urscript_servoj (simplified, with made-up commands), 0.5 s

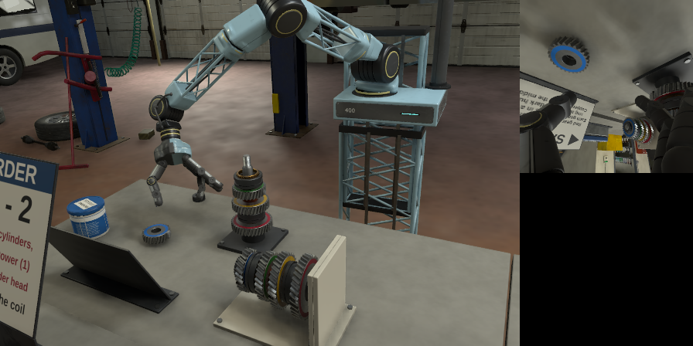R joints 18 60 -40 87 -100 -69 -40, 728 -420 1051, 44 36 -82, -62 79 1, 99, tips 0 -62 176, 30 123 159, 0 60 178, -30 122 159. Torso joints 694. Base. Camera 1664 372 1628, -81 -44 -40, -45 89 -7
servoj([0.3175, 1.0527, -0.6975, 1.5220, -1.7433, -1.2114, -0.7049])
rq_move(89)
set_thumb([0.000, -0.062, 0.176])
set_index([0.030, 0.123, 0.159])
set_middle([0.000, 0.060, 0.178])
set_ring([-0.030, 0.122, 0.159])
set_torso([0.694])
set_base([0.000, 0.000, 0.0000])

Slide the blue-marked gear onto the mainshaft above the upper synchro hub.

servoj([0.4041, 1.2145, -0.6680, 1.2896, -1.6748, -1.1673, -0.5849])
rq_move(88)
set_thumb([0.000, -0.063, 0.176])
set_index([0.030, 0.125, 0.157])
set_middle([0.000, 0.061, 0.178])
set_ring([-0.030, 0.126, 0.156])
